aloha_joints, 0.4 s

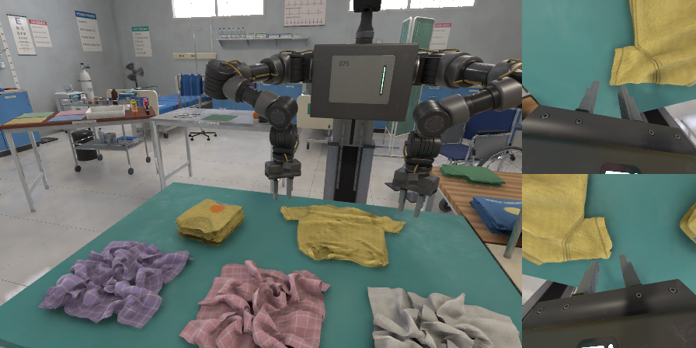R joints 88 32 -112 117 -70 -12 140, 431 -220 842, 0 0 -100, 54 -84 0, 37. L joints 89 24 -114 116 -68 -11 147, 428 175 843, 0 0 -100, -53 -85 0, 36. Torso joints 751. Base. Camera 1306 -47 1277, -89 -25 -37, -27 96 0
[1.560, 0.426, -1.997, 2.017, -1.178, -0.187, 2.570, 0.32, 1.531, 0.561, -1.954, 2.035, -1.216, -0.210, 2.449, 0.34, 0.751, 0.000, 0.000, 0.000]

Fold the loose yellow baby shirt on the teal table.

[1.585, 0.410, -1.986, 1.957, -1.186, -0.150, 2.492, 0.35, 1.563, 0.536, -1.954, 1.976, -1.210, -0.169, 2.380, 0.34, 0.751, 0.000, 0.000, -0.001]
